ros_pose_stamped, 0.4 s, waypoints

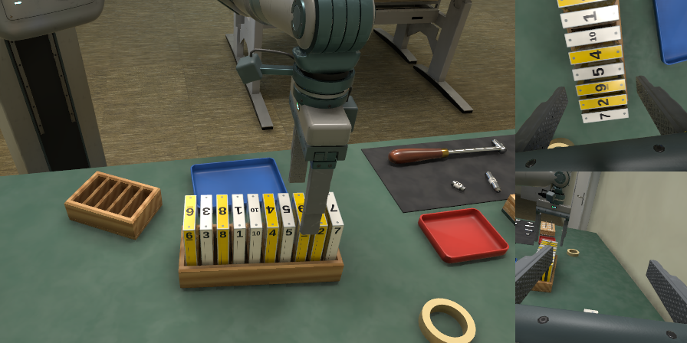R 539 -424 1098, 79 61 -7, 61 -78 13, 128. L 791 15 917, 0 0 -100, -75 66 0, 94. Camera 1038 -361 1327, -52 58 -63, 72 69 5
right_pose: {position: {x: 0.5395, y: -0.4237, z: 1.0976}, orientation: {x: -0.676, y: -0.280, z: -0.659, w: 0.177}}
right_gripper: {position: 0.1280}
left_pose: {position: {x: 0.7912, y: 0.0152, z: 0.9168}, orientation: {x: 0.414, y: -0.910, z: 0.001, w: 0.001}}
left_gripper: {position: 0.0940}

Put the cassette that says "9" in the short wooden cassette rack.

right_pose: {position: {x: 0.5397, y: -0.4236, z: 1.0975}, orientation: {x: -0.676, y: -0.281, z: -0.659, w: 0.176}}
left_pose: {position: {x: 0.7919, y: 0.0152, z: 0.8740}, orientation: {x: 0.414, y: -0.910, z: 0.001, w: 0.001}}
